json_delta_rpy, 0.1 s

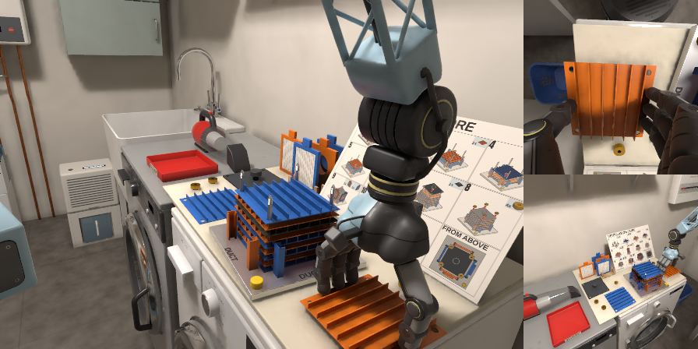R 509 -384 49, 0 1 -100, 34 94 1, 114, tips 0 -70 176, 30 67 178, 0 68 178, -30 68 178. Base. Camera 92 -519 402, 71 60 -36, 65 -76 3

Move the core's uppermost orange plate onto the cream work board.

{"arm": {"position": {"x": 0.0, "y": 0.0, "z": -0.7}, "grip": 0.65}}
